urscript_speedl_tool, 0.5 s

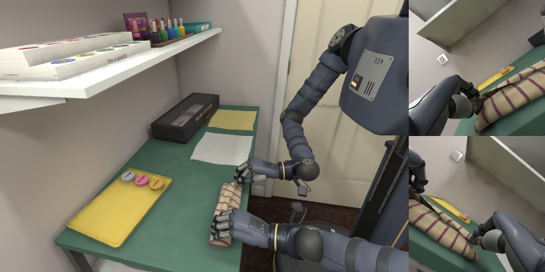R 89 519 566, -70 70 10, -69 -71 16, 0, tips 13 48 124, 22 51 126, 3 53 125, -13 47 121, -28 49 109. L 18 520 388, -65 71 28, 67 70 -25, 0, tips 15 -51 122, 21 -62 125, 4 -60 124, -13 -58 121, -28 -60 109. Base. Camera 1021, -3 50 87, 100 6 0

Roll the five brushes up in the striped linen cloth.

speedl(in_tool([0.001, -0.006, -0.004, -0.04, -0.02, 0.01]), a=5) # right
rq_move(255) # right
set_thumb([0.000, 0.000, 0.000]) # right
set_index([0.000, 0.000, 0.000]) # right
set_middle([0.000, 0.000, 0.000]) # right
set_ring([0.000, 0.000, 0.000]) # right
set_little([0.000, 0.000, 0.000]) # right
speedl(in_tool([0.000, 0.006, -0.006, 0.04, 0.00, 0.00]), a=5) # left
rq_move(255) # left
set_thumb([0.000, 0.000, 0.000]) # left
set_index([0.000, 0.000, 0.000]) # left
set_middle([0.000, 0.000, 0.000]) # left
set_ring([0.000, 0.000, 0.000]) # left
set_little([0.000, 0.000, 0.000]) # left
set_base([0.000, 0.000, 0.000])
